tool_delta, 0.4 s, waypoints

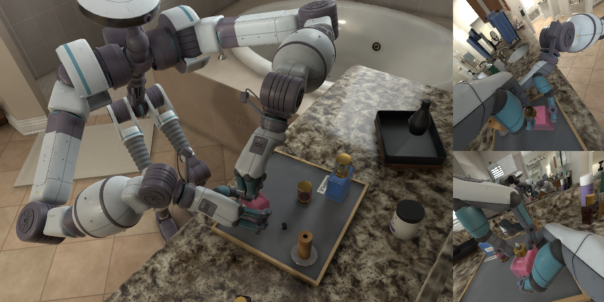R -8 750 568, 65 60 46, 58 0 -82, 67, tips 21 13 153, 30 100 154, 5 101 154. L -4 692 571, -1 100 -1, 51 2 86, 13, tips 20 -34 152, 24 -79 154, 9 -55 88. Camera 809, -7 69 72, 99 10 0

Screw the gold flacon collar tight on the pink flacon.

R500500500500500500485t501518498i500488499m500493499 L500500500500500500487t499482497i503518495m500500500
